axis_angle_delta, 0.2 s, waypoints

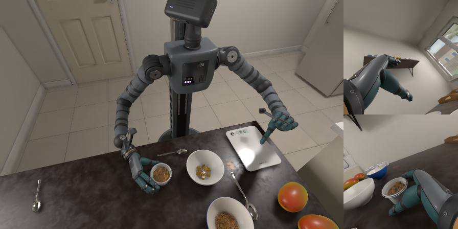R 454 -258 781, 39 81 -44, 92 -32 23, 96, tips 15 -13 123, 21 105 124, 4 107 125, -13 108 121, -28 104 102. L 489 140 978, 47 -88 -5, -3 5 -100, 96, tips 15 12 123, 21 -106 124, 4 -107 125, -13 -107 121, -28 -104 102. Camera 764 -272 1464, -67 16 -73, 25 97 -1

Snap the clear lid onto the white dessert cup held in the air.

right position: -1.7 -3.5 2.4; rotation: 0.43 -0.26 0.87 0.1; thumb: 0.0 0.0 0.0; index: 0.0 0.1 0.0; middle: 0.0 0.0 0.0; ring: 0.0 0.0 0.0; little: 0.0 0.0 0.0
left position: 0.0 0.0 0.0; thumb: 0.0 0.0 0.0; index: 0.0 0.0 0.0; middle: 0.0 0.0 0.0; ring: 0.0 -0.1 0.0; little: 0.0 0.0 0.0
